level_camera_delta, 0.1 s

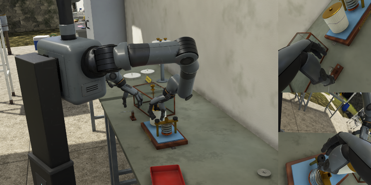R 56 695 1551, 0 100 -1, -85 0 52, 30, tips 17 23 124, 26 70 125, 6 70 124, -13 40 66. L -84 745 1859, 1 100 0, -99 1 17, 68, tips 17 -4 124, 27 -89 125, 6 -89 125, -16 -88 121. Base. Camera 837, -2 34 94, 100 6 0

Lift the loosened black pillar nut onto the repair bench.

R498500501501554499500t500499500i500500500m500500500r500500500 L499500500500500500499t500500500i500499500m500500500r500500500 B500500500
